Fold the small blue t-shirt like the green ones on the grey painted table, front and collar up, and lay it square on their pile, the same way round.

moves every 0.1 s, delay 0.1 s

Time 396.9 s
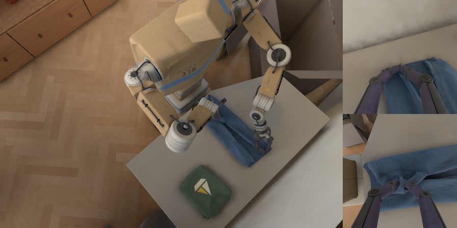C574 R557790336532593520552500415000t500493647i500510648e507693287 L618796285529568433408500460000t500508647i500492648e613714375

R508487511502500496500
R509487514503500496500
R510489515503500495500
R511491516503501494500
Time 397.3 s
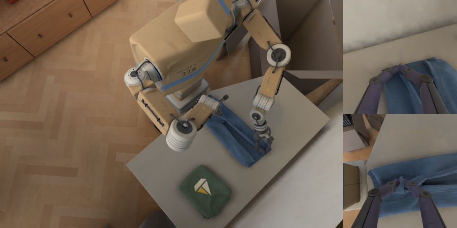C574 R561786340537590523552500415000t500493647i500510648e508692288 L618796285529568433408500460000t500508647i500492648e613714375

R510493516504501494500
R508495514504501495500
R505497510502501496500
R503499506
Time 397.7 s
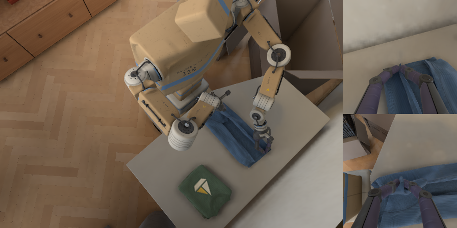C574 R565784346544586526551500414000t500493647i500510648e509694288 L618796285529568433408500460000t500508647i500492648e613714375

R501499503501500499500
L500498501
hold
hold
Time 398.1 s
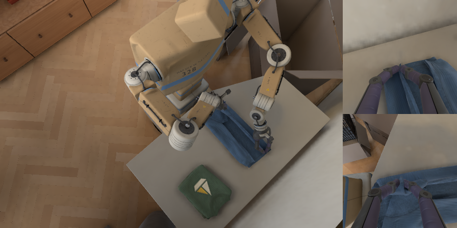C574 R566784347546585527551500414000t500493647i500510648e509695288 L618796285529568433408500460000t500508647i500492648e613714375

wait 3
R497502500499499501500 L499499501
R494505498498498502500 L499500501
R492510497497498504500 L498501501500501500500
R492513496496498505500 L498501500
